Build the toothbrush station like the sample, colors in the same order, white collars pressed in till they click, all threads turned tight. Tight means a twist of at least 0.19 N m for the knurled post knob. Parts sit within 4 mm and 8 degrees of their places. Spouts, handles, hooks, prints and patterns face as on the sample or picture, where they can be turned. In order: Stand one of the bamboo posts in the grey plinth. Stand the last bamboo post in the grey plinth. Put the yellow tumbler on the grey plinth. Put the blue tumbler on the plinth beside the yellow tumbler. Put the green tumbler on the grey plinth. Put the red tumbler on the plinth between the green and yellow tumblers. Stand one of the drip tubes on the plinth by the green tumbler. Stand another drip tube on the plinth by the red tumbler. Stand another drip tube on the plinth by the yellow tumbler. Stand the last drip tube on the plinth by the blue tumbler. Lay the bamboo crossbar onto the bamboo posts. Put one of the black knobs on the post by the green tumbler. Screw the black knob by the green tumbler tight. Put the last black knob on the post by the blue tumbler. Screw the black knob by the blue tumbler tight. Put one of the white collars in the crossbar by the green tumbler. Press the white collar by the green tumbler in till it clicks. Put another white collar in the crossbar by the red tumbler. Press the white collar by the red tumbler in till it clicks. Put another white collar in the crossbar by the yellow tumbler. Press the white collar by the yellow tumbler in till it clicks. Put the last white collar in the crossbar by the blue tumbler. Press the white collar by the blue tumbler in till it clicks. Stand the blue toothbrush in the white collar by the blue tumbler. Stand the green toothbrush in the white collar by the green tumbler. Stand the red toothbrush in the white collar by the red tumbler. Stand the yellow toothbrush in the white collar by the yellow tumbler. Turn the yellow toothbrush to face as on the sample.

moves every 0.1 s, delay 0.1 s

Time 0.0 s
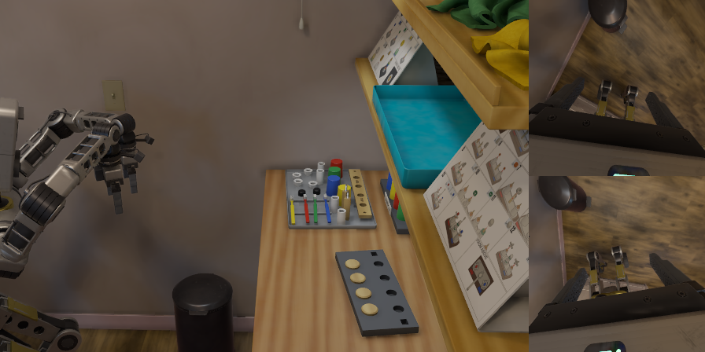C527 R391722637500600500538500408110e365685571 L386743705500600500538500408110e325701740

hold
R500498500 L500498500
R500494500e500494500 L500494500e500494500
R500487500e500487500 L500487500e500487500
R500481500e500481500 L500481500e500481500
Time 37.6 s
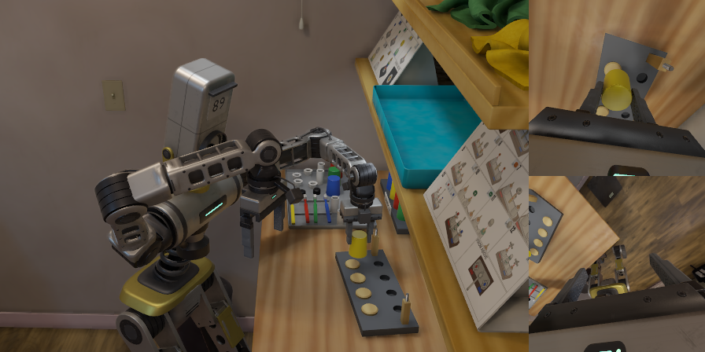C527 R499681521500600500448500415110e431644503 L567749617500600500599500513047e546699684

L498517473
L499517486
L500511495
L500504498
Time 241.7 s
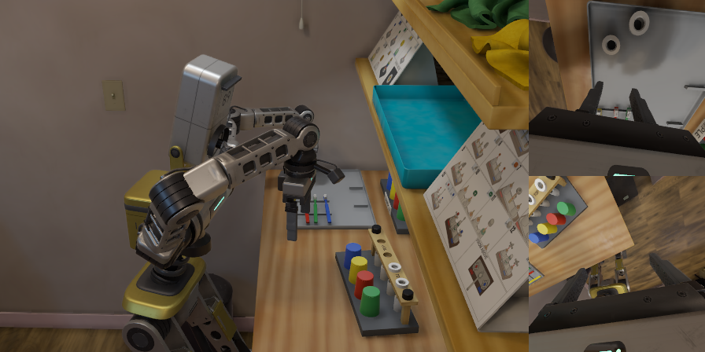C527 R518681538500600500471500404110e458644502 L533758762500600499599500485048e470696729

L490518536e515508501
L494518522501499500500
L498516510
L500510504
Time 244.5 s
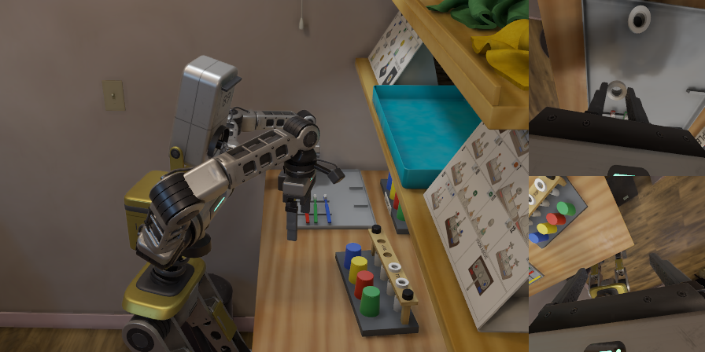C527 R518681538500600500471500404110e458644503 L539758748500600501599500487033e469697729

L517475450
L517473451
L517473452
L517473452
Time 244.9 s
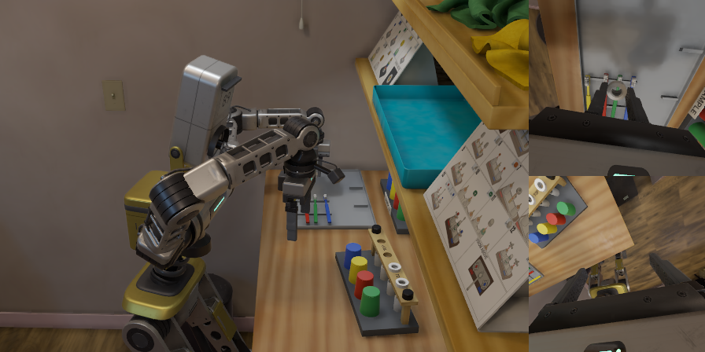C527 R518681538500600500471500404110e458644503 L544748729500600501599500487033e472696728

L516473452e522505500
L515477454e524505499
L514481456e526503498
L513486455e527503497
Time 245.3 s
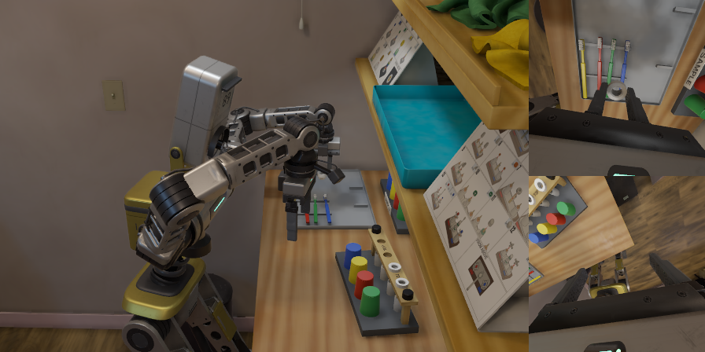C527 R518681538500600500471500404110e458644503 L550738709500600500599500487033e482697728

L513488452
L513492448
L514496445
L513501443
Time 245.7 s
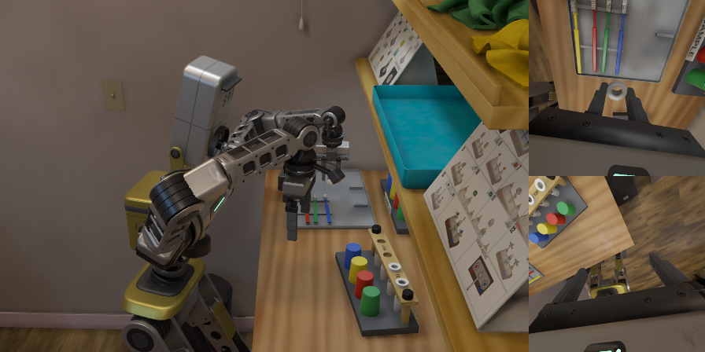C527 R518681538500600500471500404110e458644503 L555734687500600500599500487033e496699724

L512504443
L511508444
L511511444e540503479
L511513445e539503475
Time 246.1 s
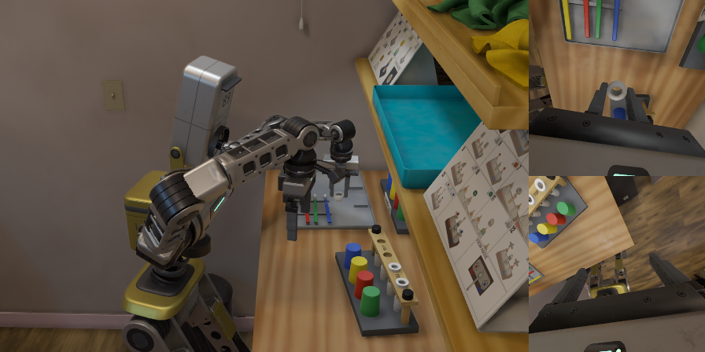C527 R518681538500600500471500404110e458644503 L558737663499600500599501487033e513701715

L511514445e537504473
L511515445
L512514445
L514513446
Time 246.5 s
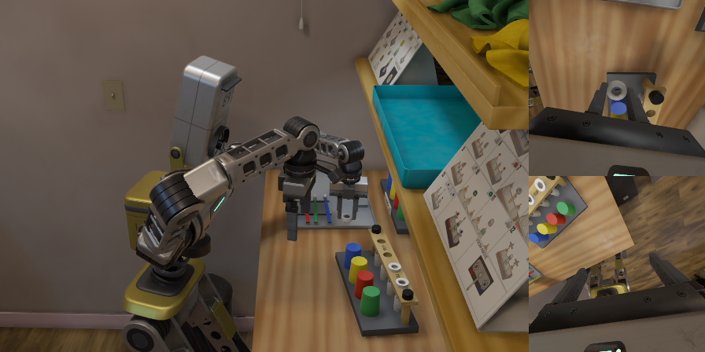C527 R518681538500600500471500404110e458644503 L562743639499600500599501487033e529703701

L517511447
L520506449
L525501454
L530491465
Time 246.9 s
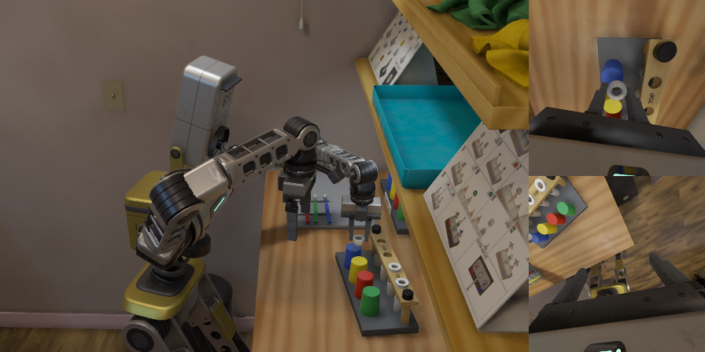C527 R518681538500600500471500404110e458644503 L570746617499600500599501487033e540705681

L534485476
L534485486
L530491492
L522502496
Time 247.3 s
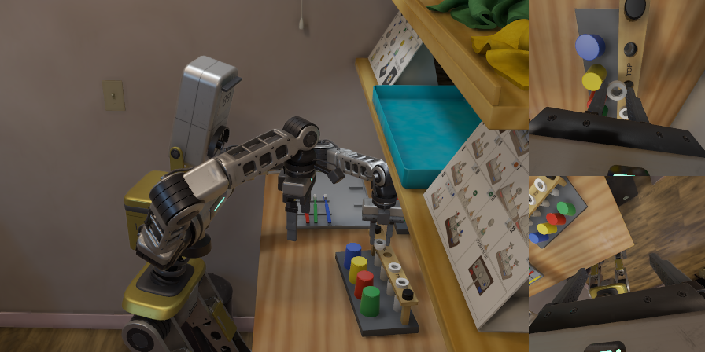C527 R518681538500600500471500404110e458644503 L583741609499600500599501487033e544701668

L512510498
L505510500
hold
hold
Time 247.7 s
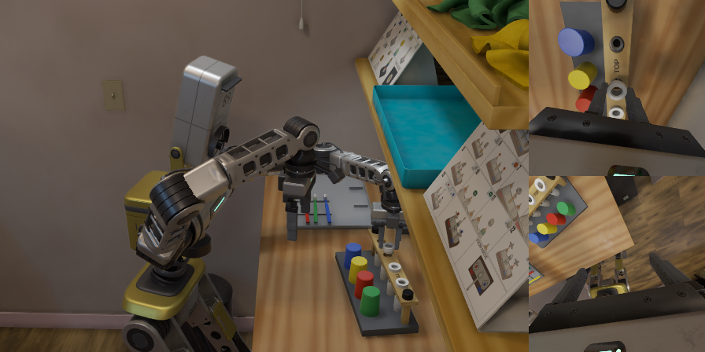C527 R518681538500600500471500404110e458644503 L586744608500600500599500487033e544702666

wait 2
L500504500
L500508500
L499510500
L499509500
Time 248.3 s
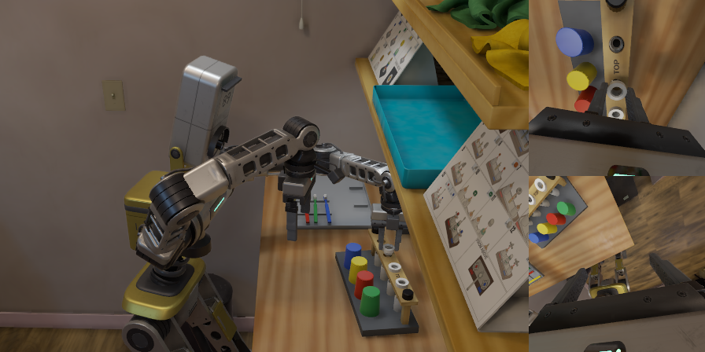C527 R518681538500600500471500404110e458644503 L586746608500600500599500487033e544703666

L499508501
L500506501
L500504500
hold
